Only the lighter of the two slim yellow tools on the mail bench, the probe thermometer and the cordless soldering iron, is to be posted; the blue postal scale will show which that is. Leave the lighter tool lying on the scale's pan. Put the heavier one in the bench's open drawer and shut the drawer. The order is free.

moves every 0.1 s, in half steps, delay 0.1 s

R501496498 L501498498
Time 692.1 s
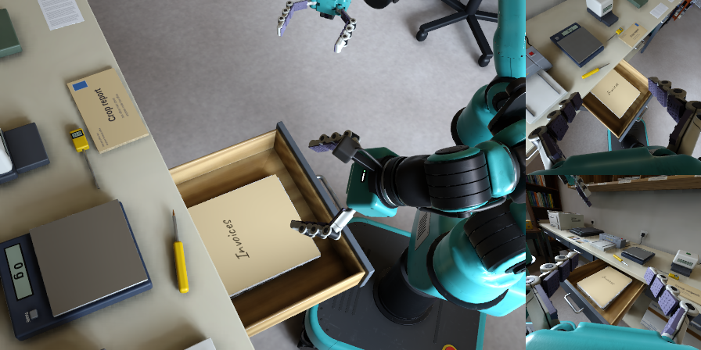C559 R538707455460507408409510540116e620637464 L529680353441573535521473594116e668639366

R501502498 L501502498
R502516500e499520502 L501516498e500518498
R502536500e499538502 L502534500e500536498
R502552500e497554503 L502554500e500550500
R502560500e495560505 L502560500e500554500
R501560498e495560505 L501560498e500556500
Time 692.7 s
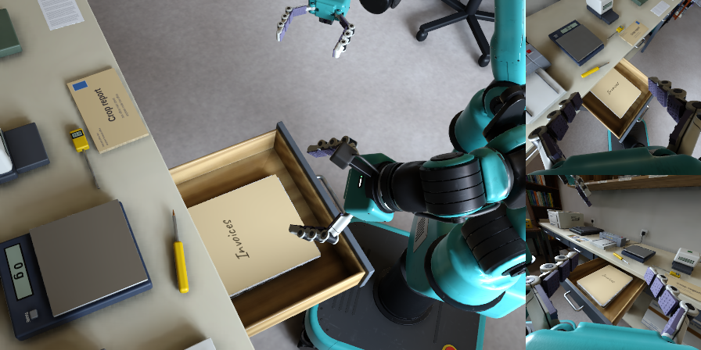C559 R538712455461507408409510540116e619641465 L529685353441573534521473594116e668643366

R501556498e498558500 L501556498e500556500
R501544498e505552495 L503544497e498556499
Re507536494 Le500540498
hold
hold
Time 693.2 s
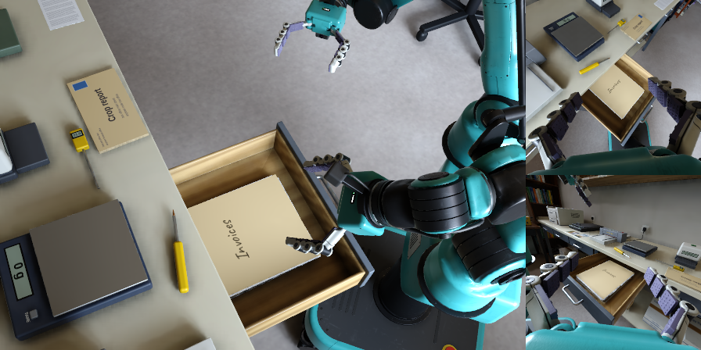C559 R538723455461507408409511540116e619652464 L529696353441573534521473594116e668654366

L502500500
hold
hold
hold
L483504508500504502500
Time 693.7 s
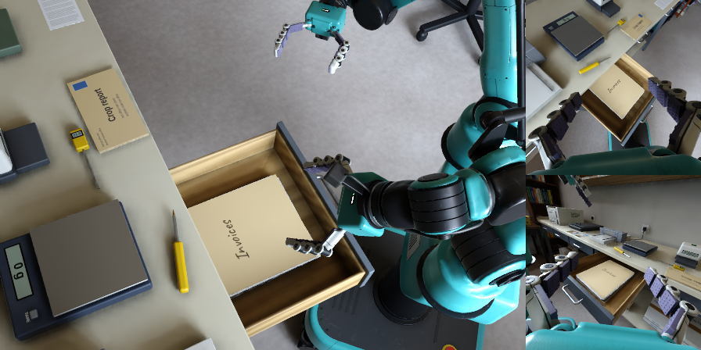C559 R538723455461507408409510540116e620653464 L529696353441573534521473594116e668655366

L462512522499508502493
L433522537497512503500
L414532550495516505488
L398536561495518505500
L389540567496520507495
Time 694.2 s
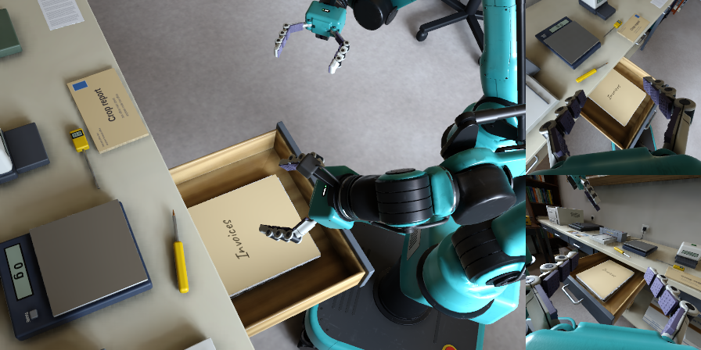C559 R538723455460507408409510540116e620653464 L518700360442573537528475593104e661651360

L385542570494522508500
L382542571494522508495
L382542573494522508500
L382542571496522507495
L382542571496522507500
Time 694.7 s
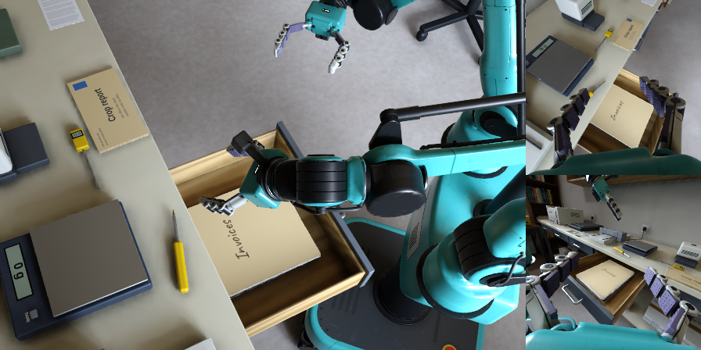C559 R538723455460507408409510540116e620653464 L495709374445572542543481588091e637643352

L382542571494522508496
L382542571494522508500
L382542573494522508495
L382544571493522506500
L382544571494522508495
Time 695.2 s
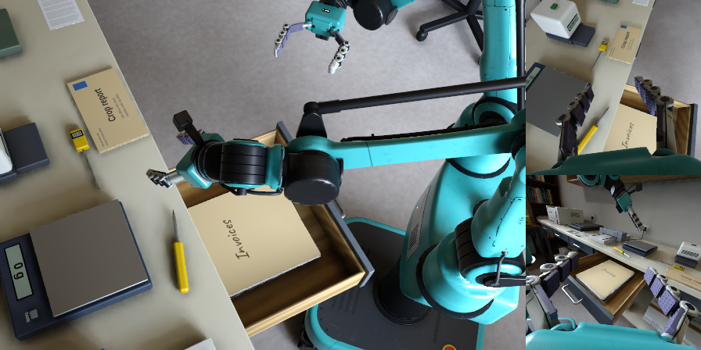C559 R538723455460507408409510540116e620653464 L470718388449571548557486581079e608643352

L382544571496522507500
L382542571496522507495
L382542571496522507500
L382542571494522508495
L382544571494522508500
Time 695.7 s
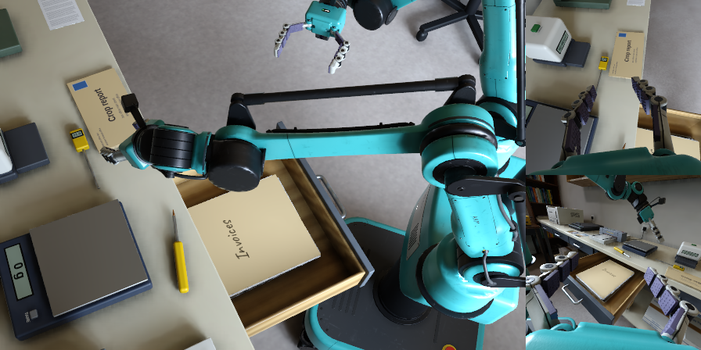C559 R538723455460507408409510540116e620653464 L446728403454572552569492572066e581654356

L383548568494522508496
L390552564496522507500
L403552557496520507500
L423548546496516507500
L444538532498512507500
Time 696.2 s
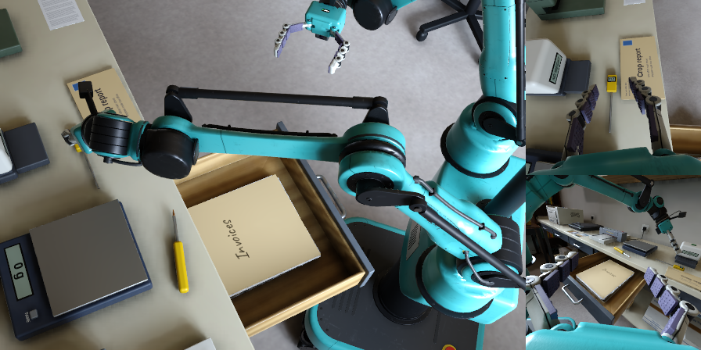C559 R538723455460507408409511540116e620653464 L423738416459572556579498561060e556675362

L467522518
L485510508500502502497
L497500503500500502500
hold
hold
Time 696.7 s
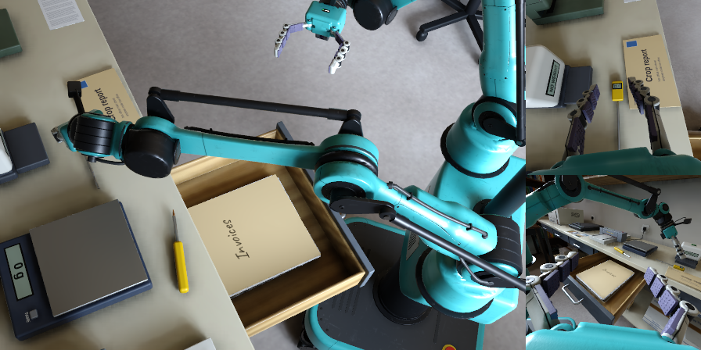C559 R538723455460507408409510540116e620653464 L418743420460572557582500558057e549686364

hold
hold
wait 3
L501494498
L501492498
hold
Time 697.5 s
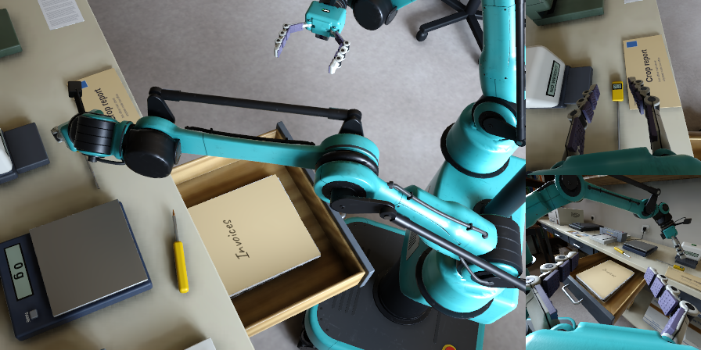C559 R538723455461507408409510540116e620653464 L418743420460572557582500558057e549686365

hold
hold
L497514503
L491534506
L488558511
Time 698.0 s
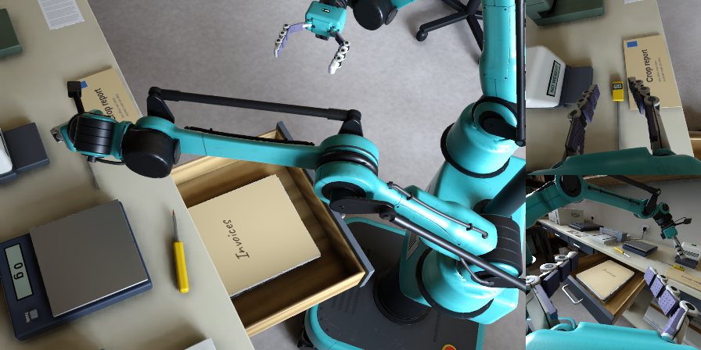C559 R538723455461507408409510540116e620653464 L417743420460572557582500558057e549687364

L486572512
L490570509
L495558505
L500536502
hold
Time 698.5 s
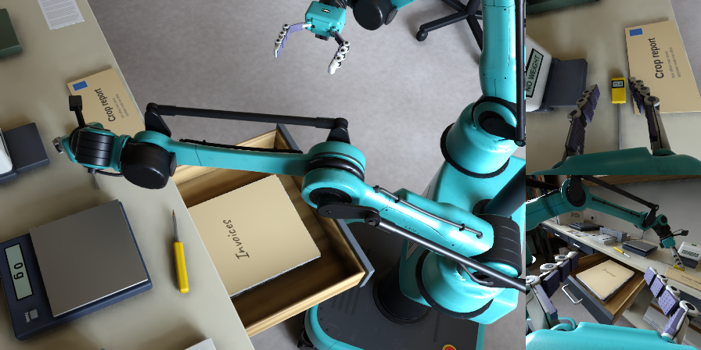C559 R538723455461507408409510540116e620653464 L415757422460572557582500558057e545694366

L502504500
L502498500500500500478
hold
hold
hold
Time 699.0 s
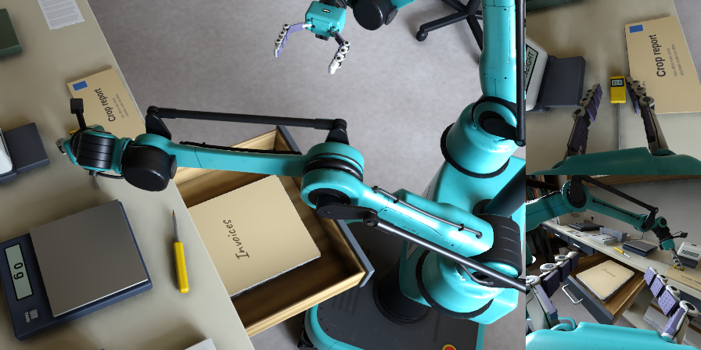C559 R538723455461507408409510540116e620653464 L415758422460572557582500558038e545695366

L502498500
L502502500
L502506500500500500465
hold
hold
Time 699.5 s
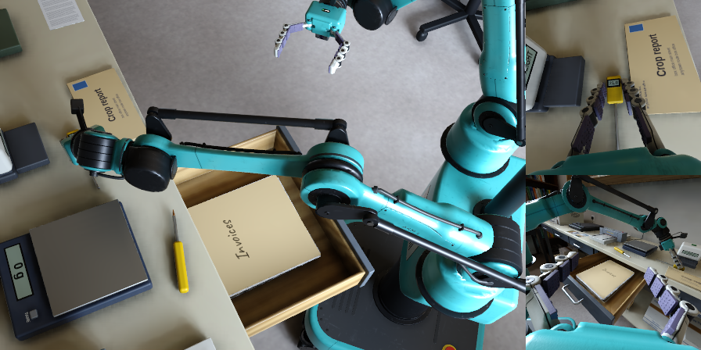C559 R538723455461507408409510540116e620653464 L415759422459571557582500558030e545695366

hold
L501500498
L501482498
L501460498
L502428500
L504404499
L504400499
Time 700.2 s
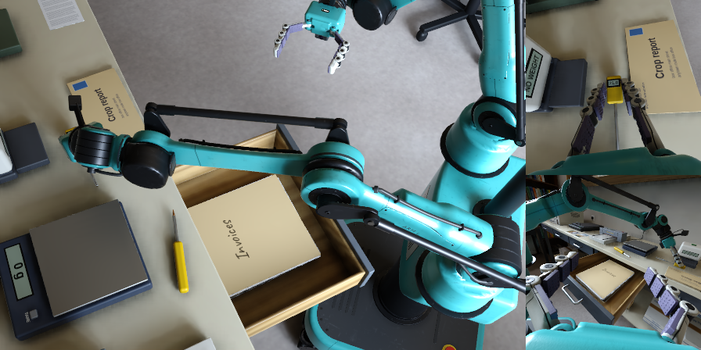C559 R538723455461507408409511540116e620653464 L415754422460572557582500558030e545694366

L502412500
L502440500
L502466500
hold
hold
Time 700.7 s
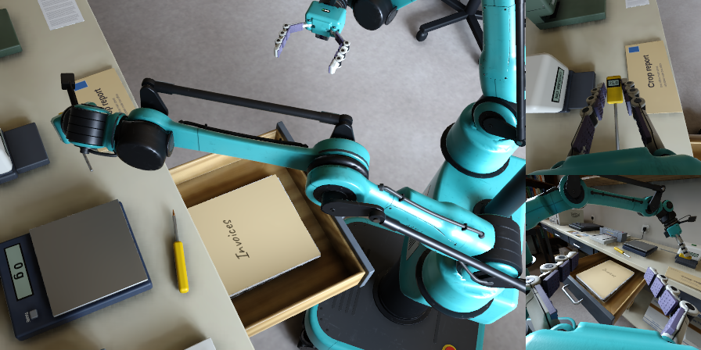C559 R538723455461507408409510540116e620653464 L415739422460572557582500558030e546691366

hold
hold
L508492482
L515488459500498500500
L524484430
L533482409500496500500
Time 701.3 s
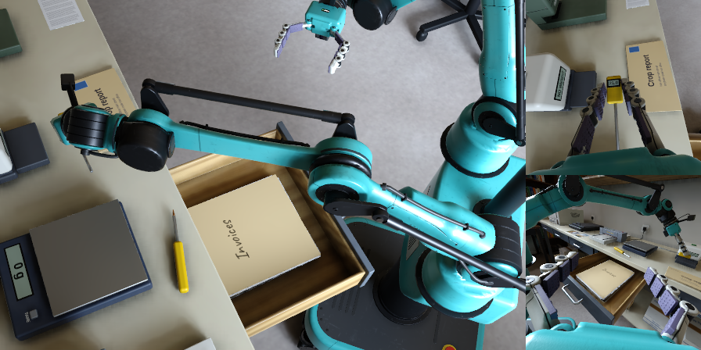C559 R538723455461507408409511540116e620653464 L415739420459572557581500558030e547689365

L538484389500494500500
L542488380500494498500
L545492373500494498500
L547494373500494498500
L546496371500494498500
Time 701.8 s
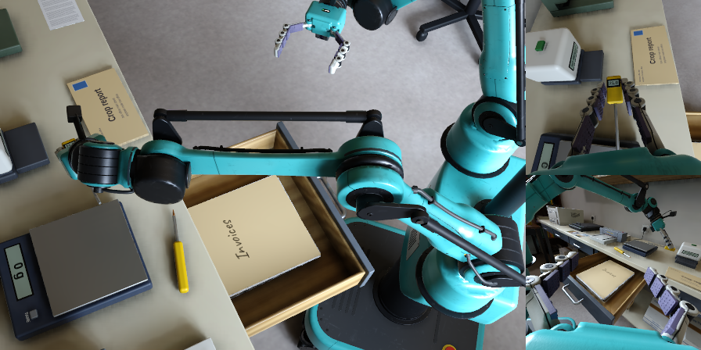C559 R538723455461507408409510540116e620653464 L422736399457571555579500561030e556675356

L546498371498494499500
L545500373498494500500
L542504380500494500500
L534522403
L524544432
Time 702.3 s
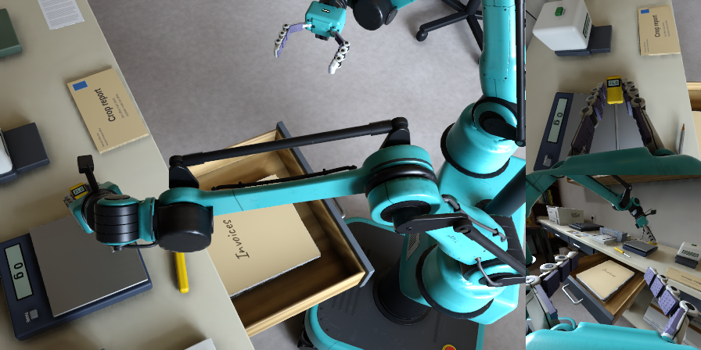C559 R538723455461507408409510540116e620653464 L431737373455571553576500565030e564666346

L515554461
L508550482498500499518
L504532493
hold
hold
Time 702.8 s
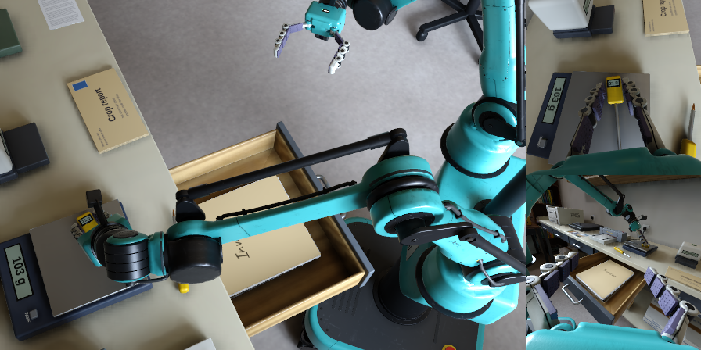C559 R538723455461507408409510540116e620653464 L434746364455572553576500565041e563667343

hold
hold
hold
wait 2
L503496503
hold
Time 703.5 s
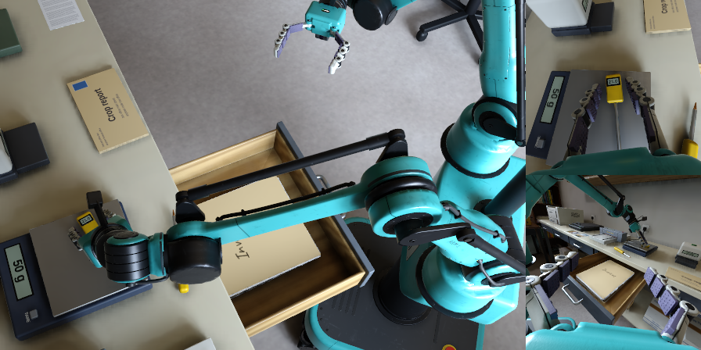C559 R538723455461507408409510540116e620653464 L434747364455572553576500565048e563667343

hold
hold
hold
L502478500
L506458499
L517436494500502500500
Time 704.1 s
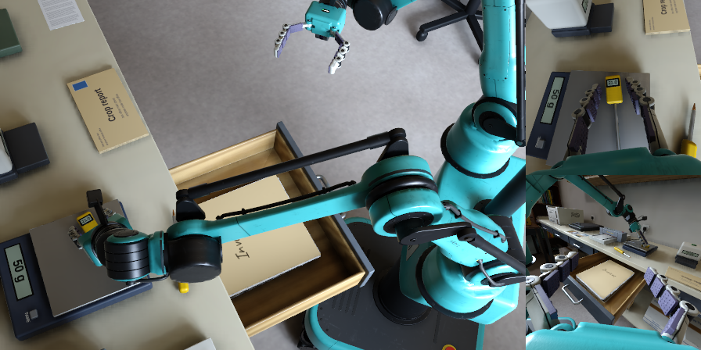C559 R538723455461507408409510540116e620653464 L434746364455572553576500565048e563667343

L536426489498506500500
L566438477493516498500
L595460468488528495497
L614480461486536493500
L622496459485540491500
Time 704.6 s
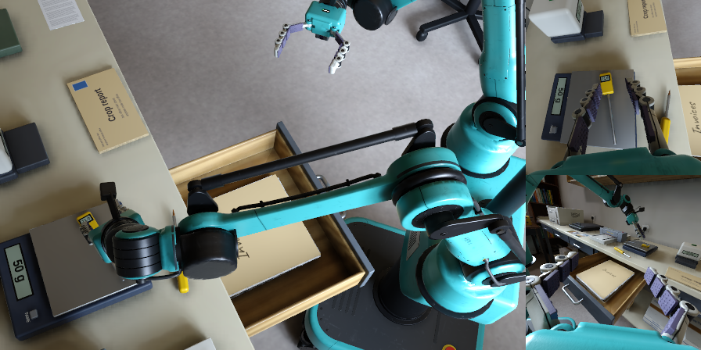C559 R538723455461507408409510540116e620653464 L445735360461575553582501558045e570661343

L626506458485542491500
L625516456485544491500
L616524461485542491500
L602532464485538491500
L580532474488530493500
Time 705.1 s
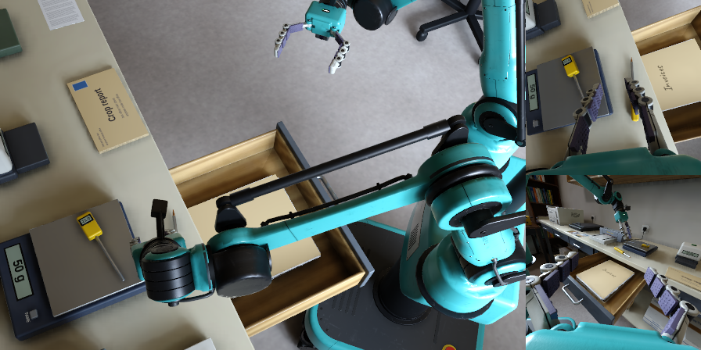C559 R538723455461507408409510540116e620653464 L469738352480582554595502533045e580655341

L561530481490522494500
L538520486495514495500
hold
hold
hold
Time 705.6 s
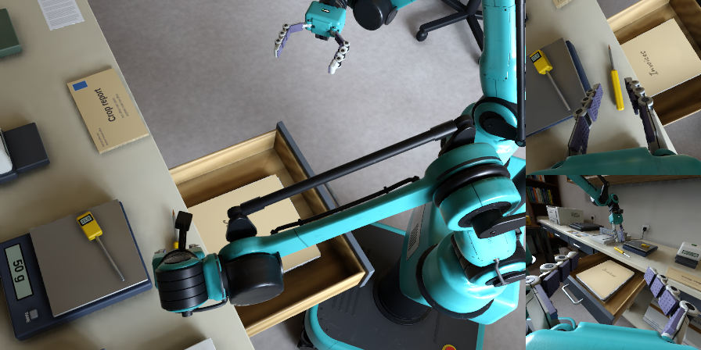C559 R538723455461507408409510540116e620653464 L478743349489585552598500521045e582653340

hold
L502496501
L502500501
L502516508
L501538514
L499562521
L499576521
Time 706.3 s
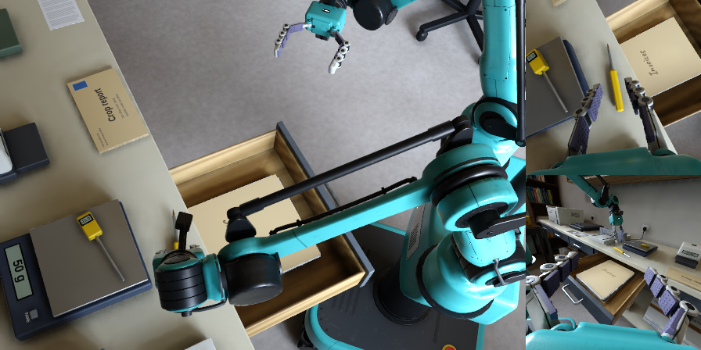C559 R538723455461507408409510540116e620653464 L478745350489585552598500520045e581654340

L499574515
L502562508
L503538503
hold
L502504501
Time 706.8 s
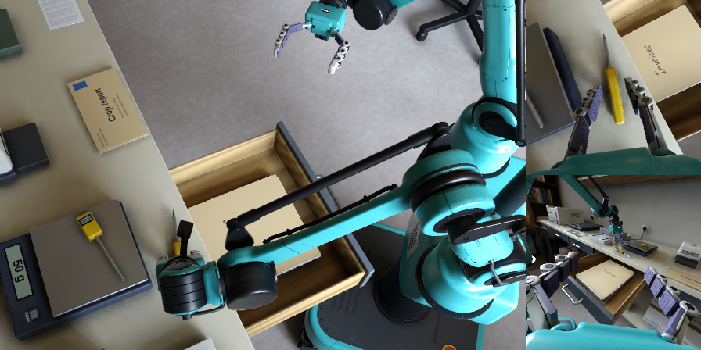C559 R538723455461507408409510540116e620653464 L478759352489585552598500520045e575658340

L502500501498500500460
L502498501498500500460
L502496500500500500460
L502496500500500500460
L502496500500500500478
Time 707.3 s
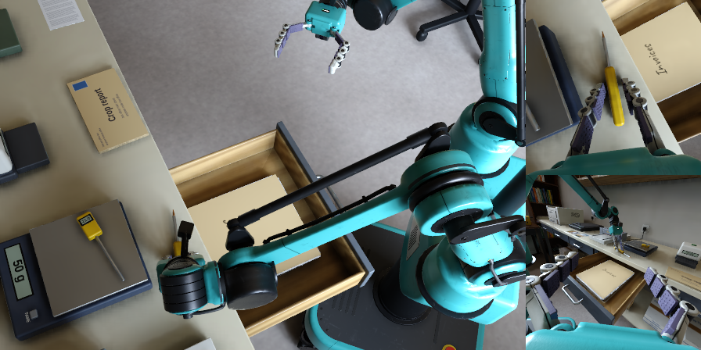C559 R538723455461507408409510540116e620653464 L478760353489585551598500520022e575658340

hold
L502494500
L502482500
L502464500
L502444500
L502426501
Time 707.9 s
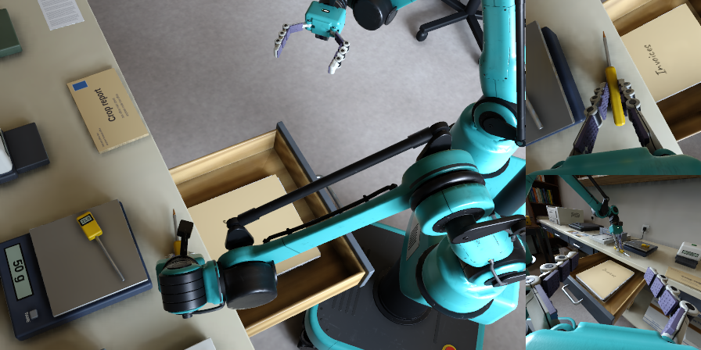C559 R538723455461507408409510540116e620653464 L478758352489585551598500520019e576657340

L502414501
L502408501
L502416500
L504430499
L502452500
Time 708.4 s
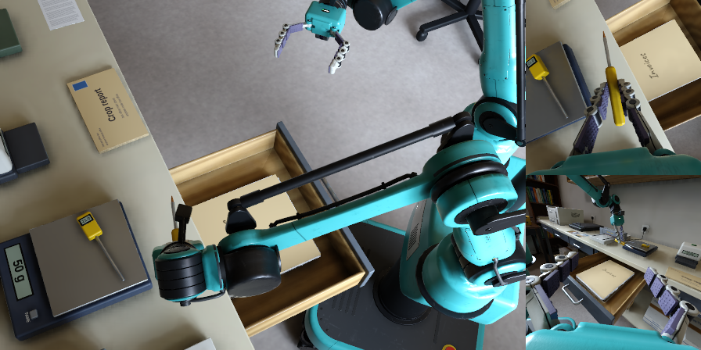C559 R538723455461507408409510540116e620653464 L478743352490585551598500520019e582653342

hold
hold
hold
hold
L483496498500494500500
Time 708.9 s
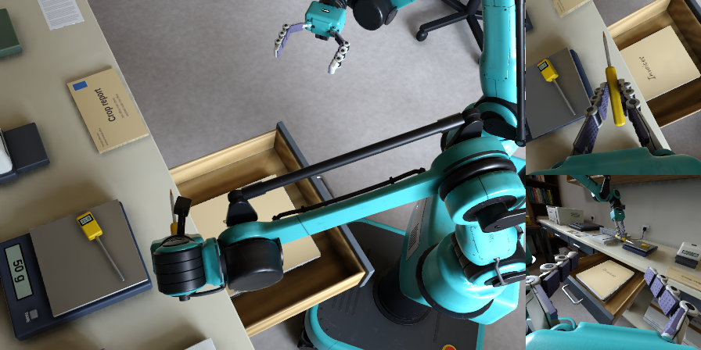C559 R538723455461507408409510540116e620653464 L478737352489585551598500520019e584652342

L461496493500488500500
L431496488500478500500
L408496486500470502500
L388496482500464502500
L378494481500462502500
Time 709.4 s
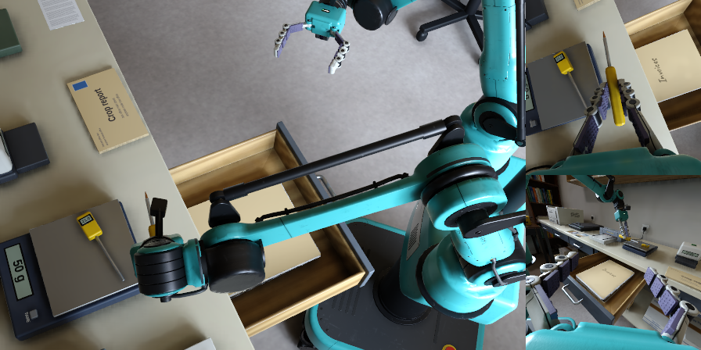C559 R538723455460507408409510540116e620653464 L466737351484585550595499532019e579655341

L371494479500460502500
L367494479500458502500
L367496479500458502500
L373502480500460502500
L399522484499468502500
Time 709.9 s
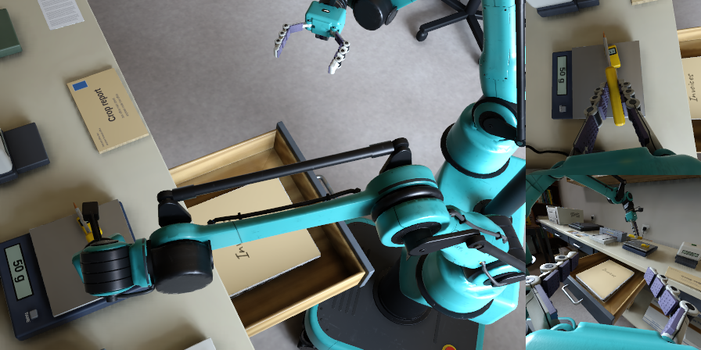C559 R538723455460507408409510540116e620653464 L440737347471585543583499556019e564667339

L429542489
L462550495
L483548498500496502519
L496532499500498502500
hold
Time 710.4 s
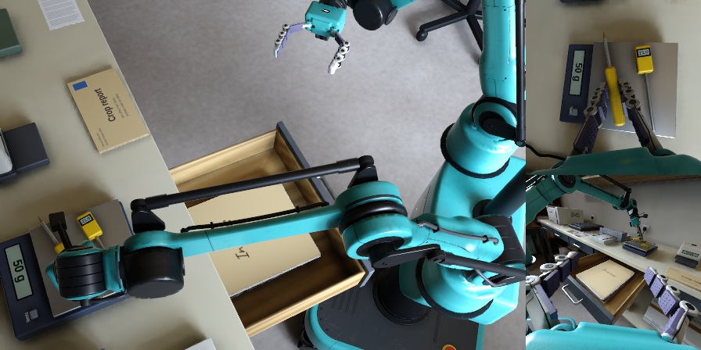C559 R538723455460507408409510540116e620653464 L428746345466585540576500565022e555677338

hold
hold
hold
L502496501500500500462
hold
